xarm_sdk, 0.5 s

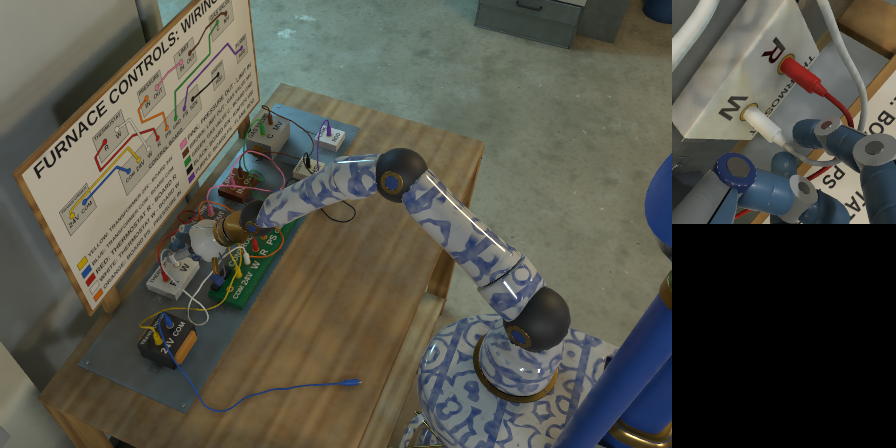R 809 35 907, 76 24 -61, 58 17 79, 23, tips 0 28 102, 14 7 147, -14 8 147. Base. Camera 138 685 2071, 26 -58 -77, -91 -41 1
arm.set_servo_cartesian([808.9, 35.3, 906.8, 127.5, -0.5, 107.0])
arm.set_gripper_position(140)
arm.move_thumb(0.0, 28.0, 101.8)
arm.move_index(13.7, 7.5, 146.6)
arm.move_middle(-13.5, 7.8, 146.6)
base.move(0.0, 0.0, 0.0)

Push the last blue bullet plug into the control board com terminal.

arm.set_servo_cartesian([731.8, 38.2, 949.5, 131.6, 1.1, 107.4])
arm.set_gripper_position(138)
arm.move_thumb(0.0, 27.9, 101.9)
arm.move_index(13.8, 7.3, 146.9)
arm.move_middle(-13.8, 7.5, 146.5)
